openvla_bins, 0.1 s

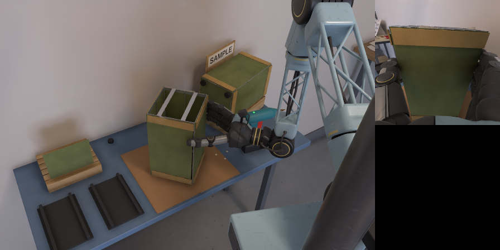R 44 -1 1169, -96 -20 20, 29 -62 73, 152, tips 0 -94 175, 30 90 178, 0 90 178, -30 90 178. Base. Camera 986, 3 -76 -65

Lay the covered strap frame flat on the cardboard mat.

131 128 128 128 128 128 249 128 122 126 128 131 127 128 131 127 128 131 127 128 128 128
